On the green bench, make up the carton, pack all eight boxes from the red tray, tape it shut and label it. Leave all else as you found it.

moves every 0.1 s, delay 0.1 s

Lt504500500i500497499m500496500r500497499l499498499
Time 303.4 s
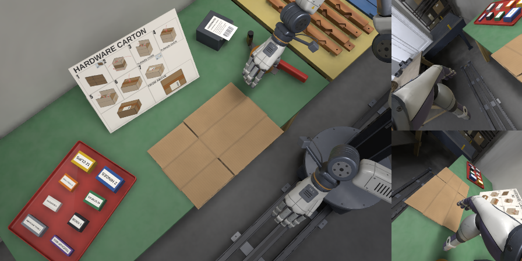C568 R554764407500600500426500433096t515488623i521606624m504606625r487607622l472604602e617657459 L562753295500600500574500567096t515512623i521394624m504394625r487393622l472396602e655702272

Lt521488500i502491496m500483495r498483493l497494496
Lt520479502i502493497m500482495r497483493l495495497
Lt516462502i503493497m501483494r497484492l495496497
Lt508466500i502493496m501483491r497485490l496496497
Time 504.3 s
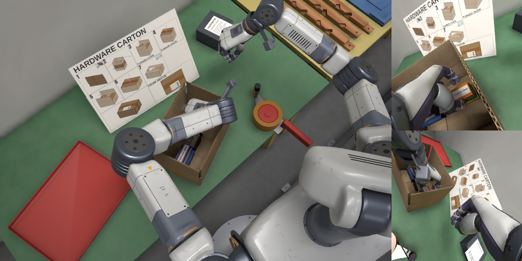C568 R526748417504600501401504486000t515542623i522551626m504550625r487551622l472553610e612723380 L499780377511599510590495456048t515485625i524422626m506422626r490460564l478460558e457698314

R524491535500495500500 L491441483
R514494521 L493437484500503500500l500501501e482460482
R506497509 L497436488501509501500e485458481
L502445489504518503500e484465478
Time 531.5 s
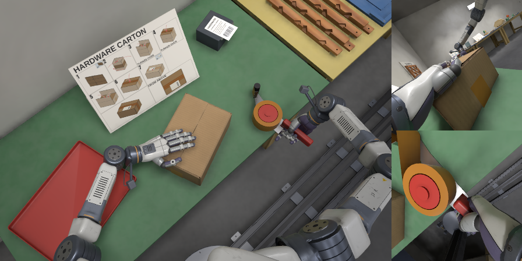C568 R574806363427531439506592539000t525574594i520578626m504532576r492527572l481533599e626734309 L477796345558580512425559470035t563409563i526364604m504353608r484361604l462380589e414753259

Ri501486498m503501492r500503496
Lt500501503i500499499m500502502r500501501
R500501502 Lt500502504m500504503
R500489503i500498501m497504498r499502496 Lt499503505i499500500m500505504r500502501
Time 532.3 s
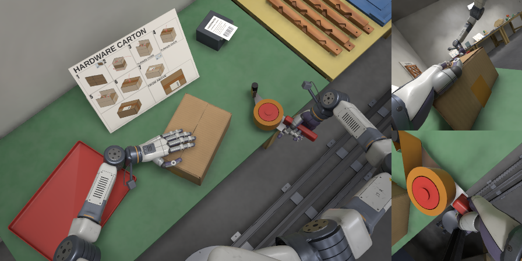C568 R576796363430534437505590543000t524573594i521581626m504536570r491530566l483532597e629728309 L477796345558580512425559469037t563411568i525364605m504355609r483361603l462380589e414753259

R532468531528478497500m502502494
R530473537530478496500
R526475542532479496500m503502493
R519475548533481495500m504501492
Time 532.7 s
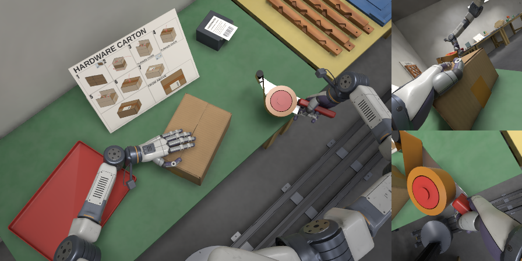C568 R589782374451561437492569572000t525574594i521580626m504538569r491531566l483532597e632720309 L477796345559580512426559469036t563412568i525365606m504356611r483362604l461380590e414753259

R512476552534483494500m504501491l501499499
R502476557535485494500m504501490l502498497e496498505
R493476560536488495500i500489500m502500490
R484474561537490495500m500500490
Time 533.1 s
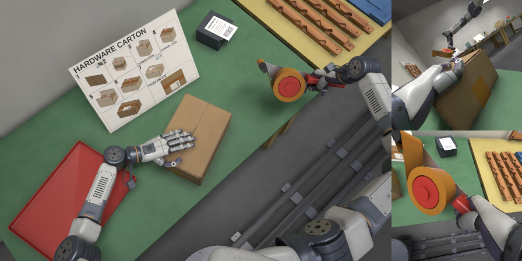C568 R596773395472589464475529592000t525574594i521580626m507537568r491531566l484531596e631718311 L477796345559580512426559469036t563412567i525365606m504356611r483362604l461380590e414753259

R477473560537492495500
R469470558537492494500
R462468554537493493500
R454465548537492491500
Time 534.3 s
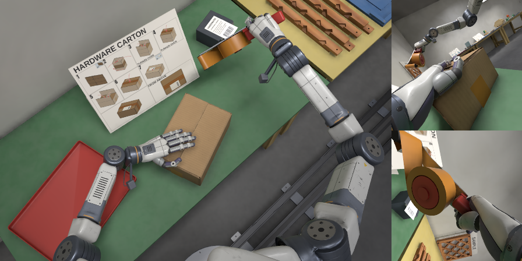C568 R545737439511555583418458539000t525574594i521580627m506536568r491531566l485530594e608734326 L477796345558581512425559469038t564409562i526361601m504351606r484360603l461380589e413753259

R458511478514491468500 Li499503504m500507507r501504503
R462514475512492467500
R466514473511493467500
R471513474510493470500
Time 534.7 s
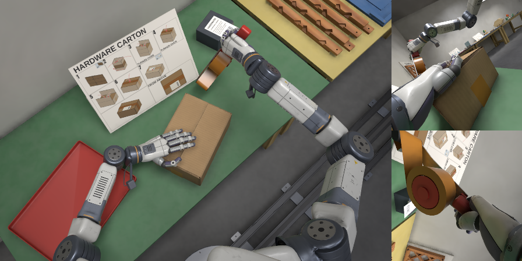C568 R527739429520526594402497522000t525574594i521580627m506536568r491531566l485530594e603737328 L477797345558581513425559470037t563408561i527361602m505352607r484361603l462380589e414753259

R477511478508494474500
R487507488504497485500
R495504498501499495500
hold
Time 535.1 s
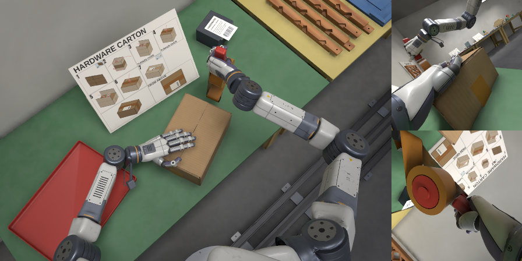C568 R518742419519507598406529516000t525574594i521580627m506536568r491531566l485530594e601737329 L477797345558581512425559470036t563408561i526362603m505353608r484361603l462380589e414753259

hold
hold
hold
R496502495498500500500
R492503486497500501500
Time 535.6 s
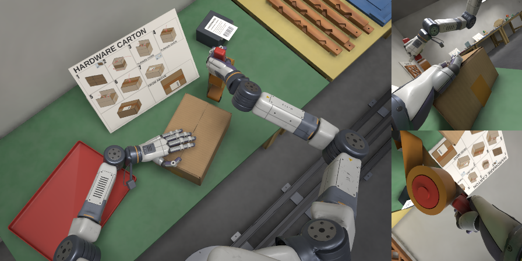C568 R518742419519506598406530516000t525574594i521580627m506536568r491531566l485530594e601737329 L477797345558581512425559470036t563408561i526362603m505353608r484361603l462380589e414753259

R489504481497499501500
R489503483497500501500
R490503485497500501500
R491503485497500501500
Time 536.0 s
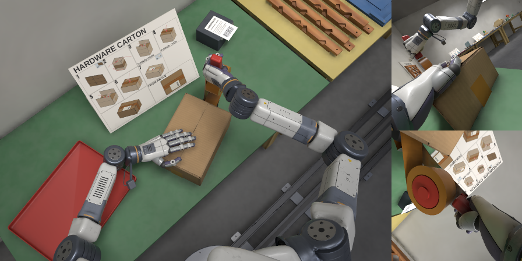C568 R514742411518509598406529515000t525574594i521580627m506536568r491531566l485530594e601739328 L477797345558580512425559470035t563408561i526362603m505353608r484361603l462380589e414753259

R490504484
R489504483495500502500
R490505488494500503500m499504497
R493504493i500490500m499504498r499501498
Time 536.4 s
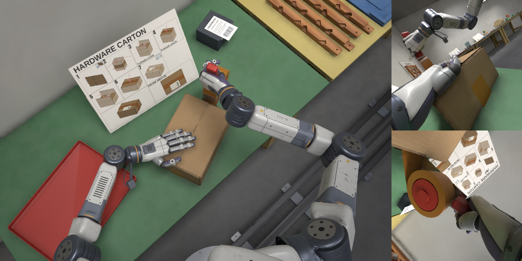C568 R512742405519507598406531516000t524573595i521579627m506536568r491531565l485530594e600740327 L477797345558580512425559470035t563408561i526362603m505353609r484361603l462380589e414753259

Rm499504498r499502497
Rm500503496l502499498
Rm500502494l503497496
R495499498t502514484m501501492l503497495
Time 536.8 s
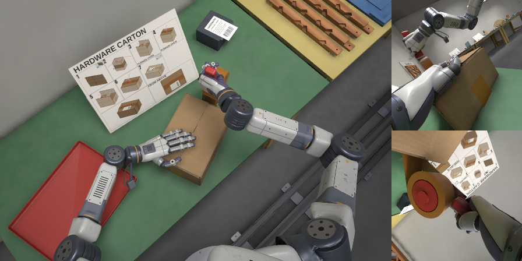C568 R511742404518505598406531516000t524573595i521580627m505538569r490531565l485529593e600741327 L477797345558580513425559470036t563408561i526362603m505353609r484361603l462380589e414753259

R495491498
R495484497493500504500
R495481497m501502495
R495482496493500504500
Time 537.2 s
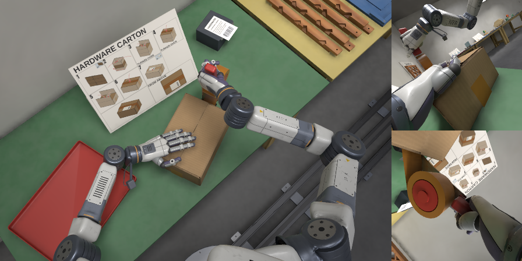C568 R511738404518505598406531516000t524573595i521580627m505537569r490531564l486527591e600739328 L477797345558580513425559470036t563408561i526362603m505353609r484361603l462380589e414753259

R494484493495500503500i500489500m501502494
R492488490496500502500m501501493
R491491488497501502500m501501492
R489495486497501502500m501501491l502500499
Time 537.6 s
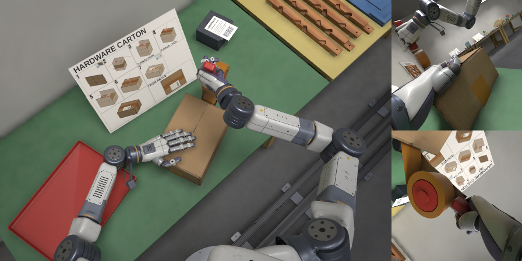C568 R510730402518500598407532517000t524573595i520580627m506537569r490531564l486527591e599737330 L477797345558580513425559470035t563408561i526362603m505353609r484361603l462380589e414753259

R488497482498500501500
R487500479498500501500
R486504479498500501500
R485506479499500501500
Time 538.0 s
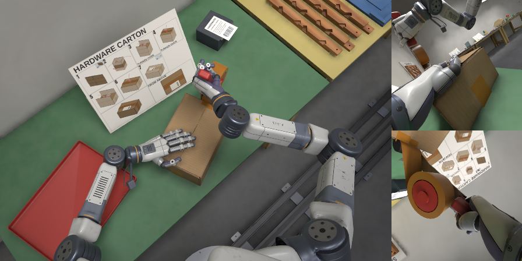C568 R507726395518491598408534520000t524572595i520580627m506536568r490531564l486528591e597738330 L477797345558580512425559470036t563408561i526362603m505353609r484361603l462380589e414753259

R485507477498500501500e489507501
R485510476498500500500e488508501
R485512476499500499500e486511499
R485513477502500498500e485513498 Lt500502505i499501501m500501500r499501502
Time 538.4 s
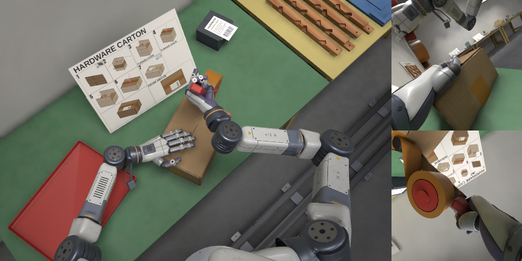C568 R501725384518483597409535522000t524573595i520580627m506536568r490531564l486528591e593741330 L477797345558580512425559470035t563408561i526362603m504354609r484361603l461379588e414753259

R485513476503500498500 Lt500503506r499502503
R486513477503500498500 Lr499505505
R486512478503501498500 Lt499502503m500502501r499506506
R489512484502501499500 L500510501t499502503m500503503r500507506
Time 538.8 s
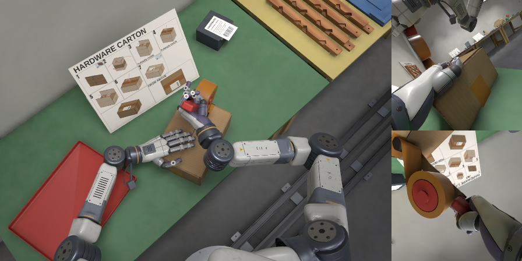C568 R496725373516474595411537526000t524573595i520580627m506536568r490531564l486528591e587745330 L477797345558580513425559470037t563411566i526363604m504354608r483360603l461379588e414754259

R493511493499500500500 L498498501r500508507
L489490505
L474489512t500497495m500499499r501499498
L465495517r501493493
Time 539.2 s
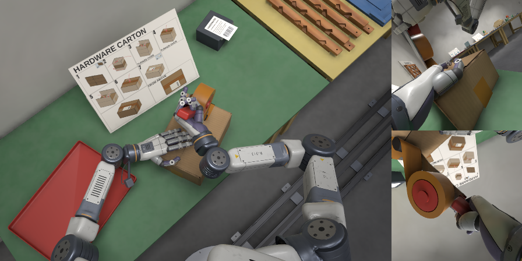C568 R494726370516470594411538527000t524573595i520580627m506536568r490531564l486528591e583748329 L474794345558581510425558468038t562413569i525363604m504357611r483367609l460385594e412752259

L465504519r501494494
L475514515r500498499
L488523509e515498516
L498522504t500500501r500501501e512500510
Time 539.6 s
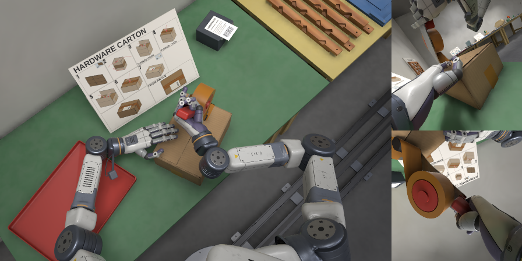C568 R494726370516470594412538527000t524573595i520580627m506536568r490531564l486528591e583748329 L462796352558581509425558468036t562409563i525363604m504354609r484360603l459386595e415749265

L500516501m500502502r499505504
Lt499501502m499505505r498506505
Li500503503m499507508r497510508
Lt499500499i499505505m498509509r497514512
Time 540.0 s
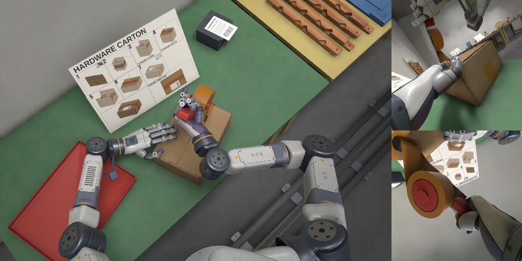C568 R494725369516470594411537527000t524573595i520580627m506536568r490531564l486528591e583748329 L462798352559580510426559468037t563409563i526361602m505352607r484358600l459386595e418749268

R498511503497500500500 L499513501t499498496i499506506m497512511r496514512
R493512501498499498500 Lt498498496i499508507m497511509r495514511
R488514497499497495500 Lt498500500i499506505m497508507r495514511
R487514490 Lt499501503i500503502m498505503r496514511
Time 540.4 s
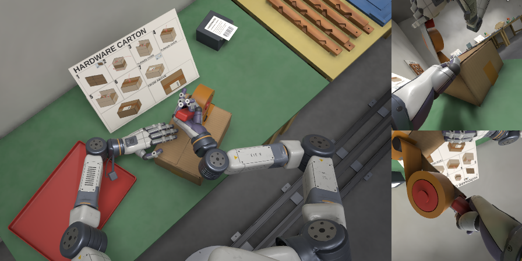C568 R492726369515469594412540527000t524573595i520580627m506536568r490531564l486528591e583748330 L462797352561579512427561470034t561407559i525363604m504353609r483360602l459386595e418749268

R488513483498499498500 Lt500502504i501503502m499502501r497512510
R488512479 Li502503502m500500499r497511510
R488512477497500500500 Lt499501503i502504504m501503502r498511510
R487512475498500500500 Lt498501504i502505505m502504503r499512511
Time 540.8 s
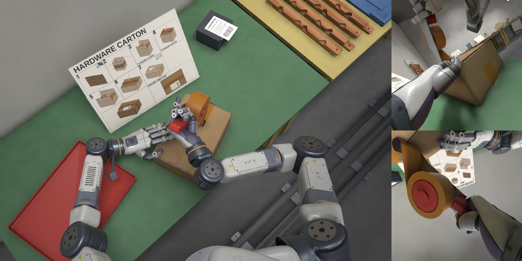C568 R488727361512466593414543527000t524572595i520580627m506536568r490531564l485528591e578750329 L462798352561579511427561470037t560409563i526362603m504352607r483358601l459386595e418749268

R485512472498500500500 Lt498502504i502506506m502507505r499515512
R483512470498500501500 Li501507506m501509507
R482512469498500501500e471513490 Li500507506m500511508r498514511
R482512468498500501500 Lt498500502m499510509r498514511
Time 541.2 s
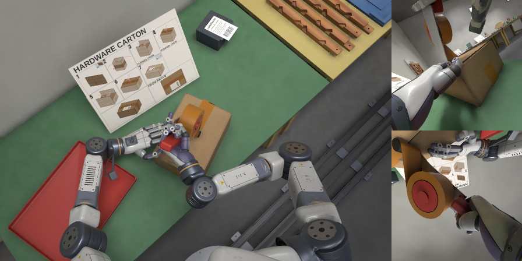C568 R483727350511463592414544528000t524572595i520580627m506536568r490531564l485528591e569755327 L462797352560579511427561469037t561410565i526363604m505354608r484360603l459386595e418749268

R481511468498500501500
R481511468498500500500
R481511469498500500500 Lt498495494i499497497m499499499r500501501
R482511469498500501500 Lt498496495i498495495m499498498
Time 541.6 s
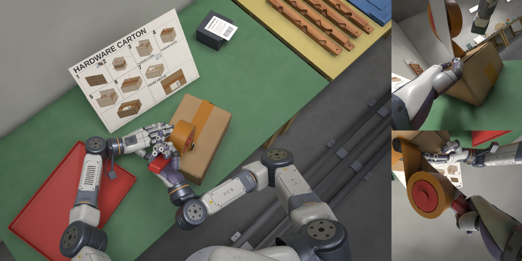C568 R475728334510458590416545530000t524572595i520580627m506536568r490531564l485528591e557759323 L462797352561579510427561470035t561410565i526365606m504355610r483361604l459386595e418748268

R482510469499500501500e472515477 Li498494494r500503502
R484509472e477518472 Lt497498498i498498498m499504503r500507506
R486508475497500502500e480517473 Li499502503m499509508r499510509
R488506479497500502500e484516473 Li501504504m499513511
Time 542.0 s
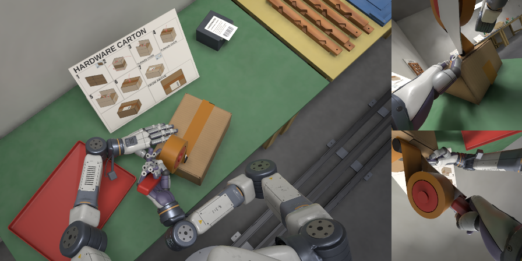C568 R469729321509454588417545532000t524572595i520580627m506536568r490531564l485528591e546763315 L462798352560579510426560469037t560406558i524358599m505350605r484356598l459386595e418749268

R489506481497500501500e487516472
R490506482497500501500e488512475 Lt499501502m499508507
R491506484 Lm498509509
R494503491499500502500m499503497 Lm498512510
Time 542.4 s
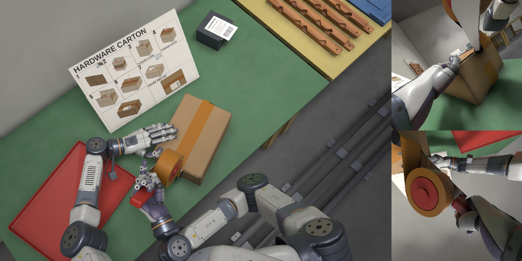C568 R465730313509454589417546532000t525573594i521581627m506536568r490532565l486528591e540768306 L462798352561579511427561470035t558406559i525361602m505352607r484358600l459386595e418749268

R497501498 Lt500501502m497513511
Lt500501503i501502502m496514511
Rt501513485i500488500m499502495 Lt500500501m495514511
Rm499502493 Lt500500501i501501501
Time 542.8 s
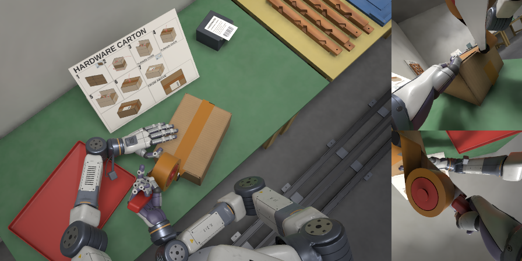C568 R464730311509455589416544531000t525573594i521581627m505537569r490532565l486528591e538769303 L462798352561579511427561470036t559408562i525361603m505353608r485359601l459386595e418749268

R499500503500500499500m500501492 Lt500501501m494513510
R499501502501500499500
R499507501505500497500 Lt498501502m494512509
R498515501509499495500m501503496 Lt497500502
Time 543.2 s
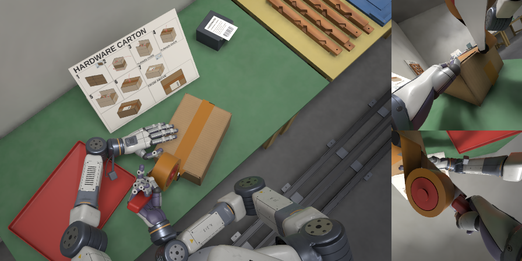C568 R464731311509454588416544532000t525573594i521582628m505537568r490532565l486528591e538769303 L462798352561579511427561470036t559408563i525361603m504353608r484359601l459386595e418749268

R498518501511499495500m501503495 Lm495511508
R497518500512499495500i500488500
R497518500512499494500m501502493
R498517502512499494500m500501492
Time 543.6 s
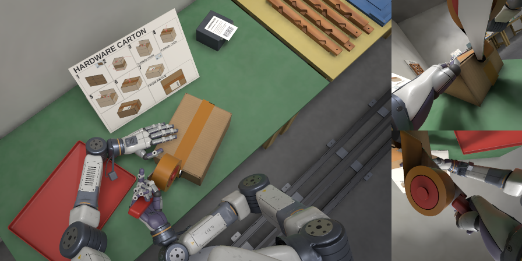C568 R462737309505441580418544537000t526574594i521582628m506538569r490532566l485528591e542769305 L462798352561579511427561470035t559408564i525362603m503353608r484359601l459386595e418749267

R500511505509500495500m500500491
hold
hold
hold
R505502511502499499500
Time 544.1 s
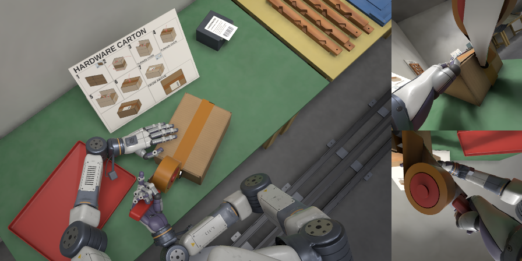C568 R462741308503437577419544539000t526574594i521582628m506536569r490532567l485529592e544770306 L462798352560579511426561470035t558408564i525362603m503353608r483359601l459386595e418749268

R509504516499498501500
R510502520498498501500e515496513
R509499521497499501500e513495513
R509496522496500501500e512495512
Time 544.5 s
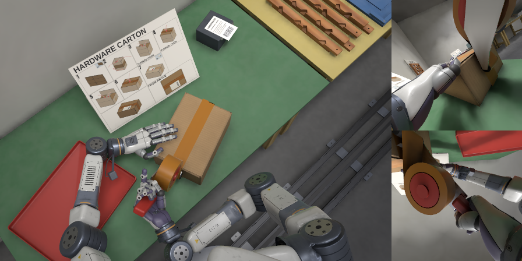C568 R464742311503442581416543534000t526574594i521582628m506536569r490532567l485529592e547770307 L462798352560579511426561470035t557408564i525361603m503353608r483359601l459386595e418749268

R509495522496500501500
R509494522496500501500
R509495523496501501500
R509495524496501501500
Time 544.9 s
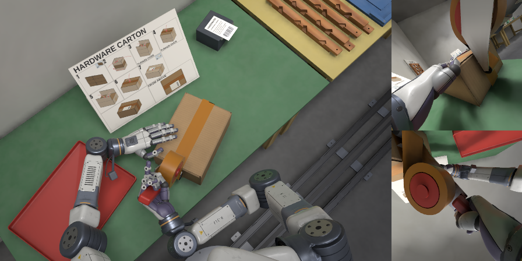C568 R468740318506454588414542528000t526574594i521582628m506536569r490532567l485529592e551769309 L462798352560579511426560469035t558408564i525362603m502353608r483359601l459386595e418749268

R509495523497500501500
R507495518498500501500
R504496512499500500500
R497496499503500498500
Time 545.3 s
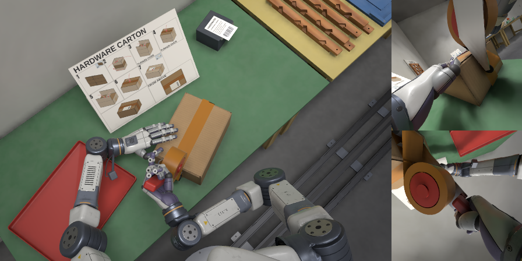C568 R471739324508465593411539523000t526574594i521582628m506536569r490532567l485529592e553769310 L462798352560579511426561470035t557408564i525361603m503353608r483359601l459386595e418749268

R491496487506500496500
R488497479507501496500e480500494
R488497479506500497500
R492498488m499503496
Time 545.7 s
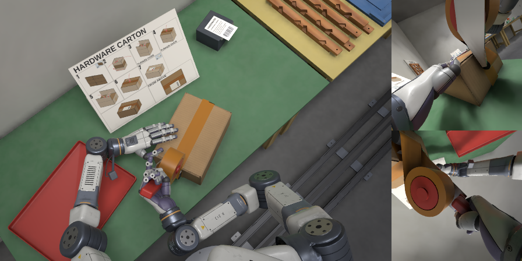C568 R468738319508462592412541524000t526574594i522582628m506536568r490532565l485528591e548769308 L462798352560579511427561470035t559408564i525362603m503353608r483359601l459386595e418749268

R496500498501500499500i500488500
hold
hold
Rm500502493
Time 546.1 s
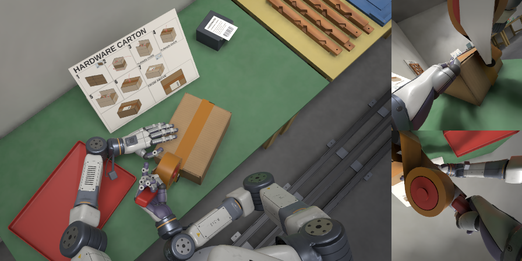C568 R466737315508460591412541526000t526574594i522583628m505537569r490532565l485528591e545769307 L462798352560579511426561470035t558408564i525361603m503353608r483359601l459386595e418749268

Rm500501492
hold
R499499502
Rm500503496
Rm501503495
Rm501502495
